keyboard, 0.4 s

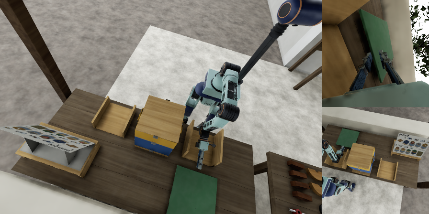R 461 1165 267, -14 44 -89, -12 -90 -42, 28. Base. Camera 1228, 12 83 54, 99 -15 0

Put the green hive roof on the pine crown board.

> a4 f22 s22
